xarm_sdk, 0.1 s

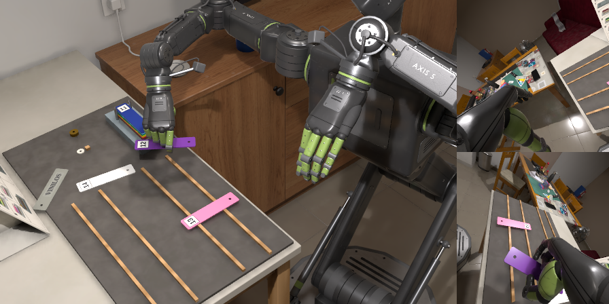R 334 -385 938, -1 -1 -100, 72 69 -1, 19, tips 17 23 107, 18 69 108, 6 45 63, -10 43 56, -22 42 51. L 365 92 1190, 0 0 -100, -100 0 0, 96, tips 15 12 123, 21 -106 124, 4 -106 125, -13 -107 122, -28 -104 102. Base. Camera 1082 577 1945, -53 -54 -65, -67 74 -6
right.set_servo_cartesian([333.5, -385.4, 937.9, -179.3, 0.3, 134.0])
right.set_gripper_position(168)
right.move_thumb(16.8, 23.0, 106.8)
right.move_index(17.9, 69.2, 108.1)
right.move_middle(6.3, 44.7, 62.9)
right.move_ring(-10.1, 43.1, 55.8)
right.move_little(-22.1, 42.1, 50.8)
left.set_servo_cartesian([364.7, 91.6, 1190.4, 179.9, 0.1, -89.9])
left.set_gripper_position(850)
left.move_thumb(15.0, 12.0, 123.1)
left.move_index(21.1, -105.7, 124.2)
left.move_middle(4.0, -106.2, 125.3)
left.move_ring(-12.5, -106.9, 121.5)
left.move_little(-28.1, -104.4, 102.2)
base.move(0.0, 0.0, 0.0)

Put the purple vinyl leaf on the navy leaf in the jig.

right.set_servo_cartesian([326.8, -417.6, 938.4, -179.4, 0.2, 125.0])
right.set_gripper_position(33)
right.move_thumb(16.6, 28.6, 104.5)
right.move_index(18.9, 61.3, 105.0)
right.move_middle(6.3, 44.7, 62.8)
right.move_ring(-10.2, 43.3, 55.7)
right.move_little(-21.5, 41.7, 51.1)
left.set_servo_cartesian([364.8, 91.5, 1190.4, 179.9, 0.1, -89.9])
base.move(0.1, 0.0, 0.0)
